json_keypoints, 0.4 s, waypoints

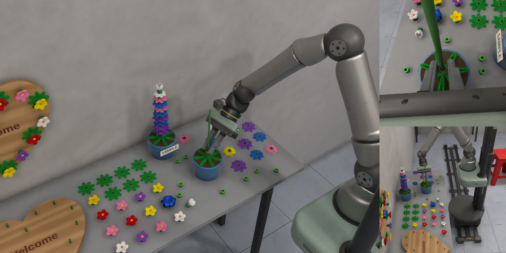R 446 294 111, -12 70 -71, 98 17 0, 16. Camera -311 879 1050, 62 -42 -66, -55 -83 1
{"arm": {"points": [460.8, 210.6, 195.6, 428.6, 291.3, 110.8, 463.7, 297.5, 110.9]}}

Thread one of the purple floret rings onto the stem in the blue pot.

{"arm": {"points": [460.7, 211.1, 193.4, 423.5, 290.5, 108.4, 468.8, 298.5, 108.4]}}
